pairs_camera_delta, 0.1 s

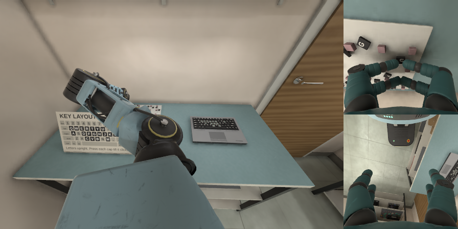R 230 129 64, 0 74 67, -22 -66 72, 112, tips 19 -66 131, 19 66 131, -19 66 131, -19 -66 131. L -295 -1 835, -1 52 85, -100 3 -3, 5, tips 19 10 109, 19 -11 109, -19 -6 108, -19 6 108. Base. Head 77 42. Camera 1374, 0 -74 -68

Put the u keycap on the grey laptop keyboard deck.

R: position x=+0 y=+0 z=+0 rotation rx=+0.1 ry=+0.0 rz=+0.0 | L: position x=+14 y=-14 z=-14 rotation rx=-0.1 ry=+1.5 rz=+1.3 grip=-5 thumb thumb_x=+0 thumb_y=-2 thumb_z=-1 index index_x=+0 index_y=+4 index_z=-2 middle middle_x=+0 middle_y=+0 middle_z=-1 ring ring_x=+0 ring_y=-1 ring_z=+0 | base forward=+0 left=+0 turn_left=+0.0 | head pan=-0.1 tilt=+0.0
